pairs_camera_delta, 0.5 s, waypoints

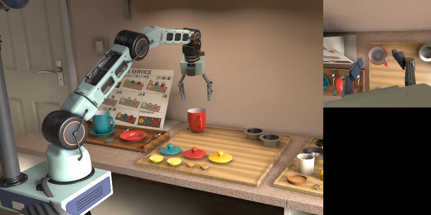R 151 -49 1795, 13 84 53, 96 2 -27, 102. Base. Camera 1411, -6 -96 -27

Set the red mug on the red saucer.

position x=-1 y=+19 z=+7 rotation rx=+0.3 ry=-0.3 rz=-0.1 | base forward=+0 left=+0 turn_left=+0.0
